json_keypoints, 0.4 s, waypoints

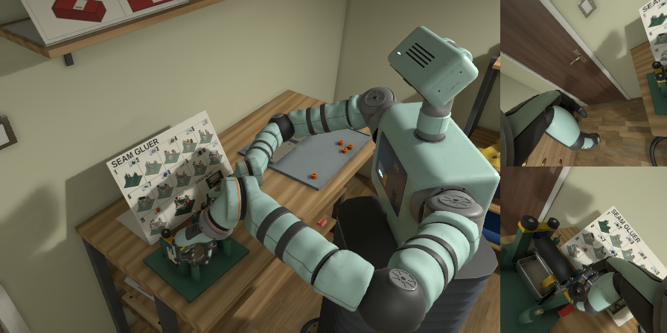R 522 -100 158, 1 1 -100, 85 -53 0, 18, tips 11 24 104, 20 55 105, 4 53 104. L 557 232 347, 0 0 -100, -100 0 0, 21, tips 13 -16 104, 13 -62 105, 5 -37 62. Base. Camera 463 763 992, -3 -79 -61, -100 4 0
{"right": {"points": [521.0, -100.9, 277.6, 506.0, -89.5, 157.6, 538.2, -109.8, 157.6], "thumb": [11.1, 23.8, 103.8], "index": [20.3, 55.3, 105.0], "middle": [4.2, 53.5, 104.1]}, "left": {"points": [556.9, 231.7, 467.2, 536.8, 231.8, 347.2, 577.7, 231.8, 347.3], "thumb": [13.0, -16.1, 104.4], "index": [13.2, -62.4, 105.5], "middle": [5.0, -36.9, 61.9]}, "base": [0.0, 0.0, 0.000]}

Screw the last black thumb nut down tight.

{"right": {"points": [524.6, -97.8, 278.0, 502.1, -96.6, 158.1, 545.8, -98.1, 157.9], "thumb": [10.2, 21.7, 104.0], "index": [20.3, 58.7, 105.1], "middle": [5.0, 56.9, 104.5]}, "left": {"points": [557.8, 233.0, 466.6, 537.7, 233.0, 346.6, 578.5, 233.0, 346.7], "thumb": [12.7, -15.8, 104.4], "index": [13.1, -62.1, 105.4], "middle": [4.7, -37.1, 61.8]}, "base": [-0.2, 0.0, 0.000]}
